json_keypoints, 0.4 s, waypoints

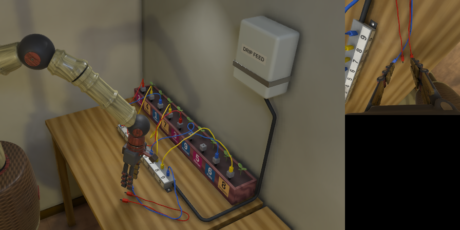R 564 -129 92, -10 9 -99, -68 -73 0, 50. Base. Camera 344 -1210 1141, 28 78 -56, 95 -31 3
{"arm": {"points": [576.1, -139.9, 210.6, 587.7, -103.1, 91.6, 539.5, -154.4, 91.9]}, "base": [0.0, 0.0, 0.000]}

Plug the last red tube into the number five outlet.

{"arm": {"points": [560.6, -174.5, 154.8, 560.7, -145.2, 36.1, 533.7, -182.9, 35.9]}, "base": [0.2, -0.1, 0.000]}
